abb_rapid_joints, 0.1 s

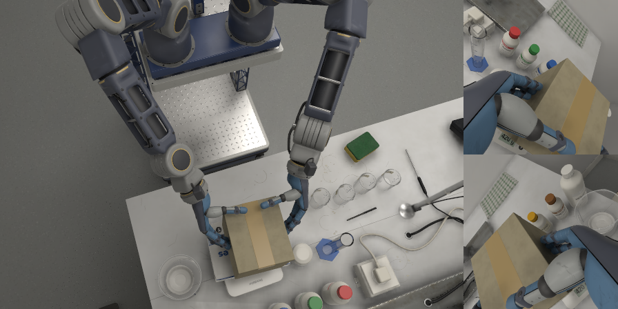R joints 46 42 49 103 32 3 43, 830 -138 296, 51 81 -28, 53 -55 -64, 81, tips 12 -11 103, 17 89 104, 3 90 105, -11 89 103. L joints 27 45 48 97 132 -4 -55, 839 -37 297, 34 -90 -28, -63 -44 64, 81, tips 13 11 103, 18 -84 106, 3 -89 105, -10 -88 103. Torso joints 683. Camera 978 -234 1192, -34 15 -93, 32 95 4
T_ROB_R: MoveAbsJ [45.7,42.0,48.7,102.5,32.1,3.2,42.9], vmax, fine, tool0;
T_ROB_R: g_MoveTo 80.6;
T_ROB_R: Set_thumb [12.4,-10.7,103.0];
T_ROB_R: Set_index [17.3,88.8,104.3];
T_ROB_R: Set_middle [3.2,90.3,105.0];
T_ROB_R: Set_ring [-10.7,88.8,102.6];
T_ROB_L: MoveAbsJ [26.6,44.7,48.2,96.8,132.3,-4.3,-54.9], vmax, fine, tool0;
T_ROB_L: g_MoveTo 80.6;
T_ROB_L: Set_thumb [12.7,10.6,103.2];
T_ROB_L: Set_index [17.8,-84.4,105.6];
T_ROB_L: Set_middle [3.3,-88.9,105.4];
T_ROB_L: Set_ring [-9.5,-88.2,102.9];
Set_torso [683.4];

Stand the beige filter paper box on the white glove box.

T_ROB_R: MoveAbsJ [45.8,46.2,50.1,100.8,30.9,2.9,41.3], vmax, fine, tool0;
T_ROB_R: g_MoveTo 72.6;
T_ROB_R: Set_thumb [12.4,-11.0,103.6];
T_ROB_R: Set_index [17.4,89.7,104.0];
T_ROB_R: Set_middle [4.1,71.2,106.9];
T_ROB_R: Set_ring [-10.5,84.6,103.6];
T_ROB_L: MoveAbsJ [23.6,47.2,46.3,95.0,131.4,-2.3,-54.4], vmax, fine, tool0;
T_ROB_L: g_MoveTo 70.0;
T_ROB_L: Set_thumb [12.6,10.3,103.3];
T_ROB_L: Set_index [17.6,-78.3,106.9];
T_ROB_L: Set_middle [2.9,-73.2,106.8];
T_ROB_L: Set_ring [-10.4,-88.9,101.9];
